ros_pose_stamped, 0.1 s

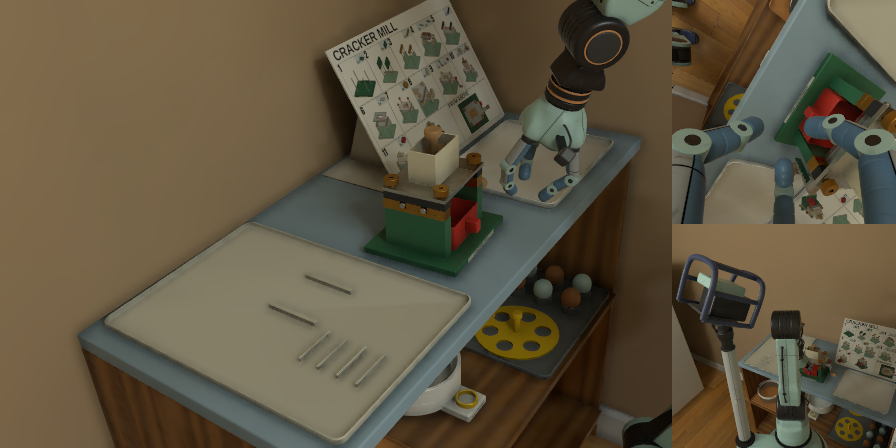R 319 -13 142, 29 -10 -95, 90 -32 31, 41, tips 0 -28 147, 25 14 146, -25 14 147. Base. Camera 300 1037 713, 26 -82 -52, -97 -25 -9
pose: {position: {x: 0.3195, y: -0.0125, z: 0.1423}, orientation: {x: 0.806, y: 0.570, z: 0.092, w: 0.127}}
gripper: {position: 0.0410}
thumb: {thumb_x: 0.0000, thumb_y: -0.0284, thumb_z: 0.1470}
index: {index_x: 0.0248, index_y: 0.0141, index_z: 0.1465}
middle: {middle_x: -0.0246, middle_y: 0.0143, middle_z: 0.1468}
base: {forward: 0.0000, left: 0.0000, turn_left: 0.000}

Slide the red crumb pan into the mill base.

finished: true
